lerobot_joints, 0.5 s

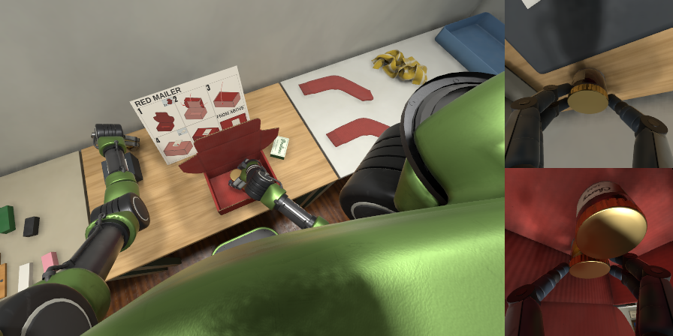R joints -27 -26 113 -37 -51 -84, 403 -89 49, 36 38 -85, -73 69 0, 57, tips 0 -37 145, 12 37 147, -12 37 147. L joints 5 30 53 -32 -48 -99, 739 297 48, 33 -17 -93, 45 89 0, 48, tips 0 33 145, 12 -33 147, -12 -32 146. Torso joints 703. Base. Camera 87 -22 884, 35 -15 -92, -39 -92 0
{"right_j1.pos": -26.6, "right_j2.pos": -25.9, "right_j3.pos": 113.4, "right_j4.pos": -36.8, "right_j5.pos": -51.1, "right_j6.pos": -84.0, "right_grip.pos": 45, "right_thumb_x.pos": 0.0, "right_thumb_y.pos": -37.5, "right_thumb_z.pos": 145.2, "right_index_x.pos": 11.5, "right_index_y.pos": 36.8, "right_index_z.pos": 146.6, "right_middle_x.pos": -11.5, "right_middle_y.pos": 36.7, "right_middle_z.pos": 146.5, "left_j1.pos": 5.2, "left_j2.pos": 29.8, "left_j3.pos": 52.7, "left_j4.pos": -32.2, "left_j5.pos": -47.9, "left_j6.pos": -99.2, "left_grip.pos": 38, "left_thumb_x.pos": 0.0, "left_thumb_y.pos": 33.0, "left_thumb_z.pos": 145.0, "left_index_x.pos": 11.5, "left_index_y.pos": -32.6, "left_index_z.pos": 146.5, "left_middle_x.pos": -11.5, "left_middle_y.pos": -32.2, "left_middle_z.pos": 146.5, "t1.pos": 703.4, "forward.pos": 0.0, "left.pos": 0.0, "turn_left.pos": 0.0}

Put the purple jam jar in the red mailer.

{"right_j1.pos": -21.2, "right_j2.pos": -28.3, "right_j3.pos": 130.8, "right_j4.pos": -31.1, "right_j5.pos": -68.0, "right_j6.pos": -96.1, "right_grip.pos": 73, "right_thumb_x.pos": 0.0, "right_thumb_y.pos": -59.1, "right_thumb_z.pos": 145.2, "right_index_x.pos": 11.5, "right_index_y.pos": 57.1, "right_index_z.pos": 146.6, "right_middle_x.pos": -11.5, "right_middle_y.pos": 57.2, "right_middle_z.pos": 146.5, "left_j1.pos": 3.1, "left_j2.pos": 20.8, "left_j3.pos": 81.5, "left_j4.pos": -25.6, "left_j5.pos": -64.1, "left_j6.pos": -111.3, "left_grip.pos": 27, "left_thumb_x.pos": 0.0, "left_thumb_y.pos": 16.6, "left_thumb_z.pos": 141.4, "left_index_x.pos": 11.5, "left_index_y.pos": -18.8, "left_index_z.pos": 143.5, "left_middle_x.pos": -11.5, "left_middle_y.pos": -19.3, "left_middle_z.pos": 144.1, "t1.pos": 703.4, "forward.pos": -0.2, "left.pos": 0.0, "turn_left.pos": 0.0}
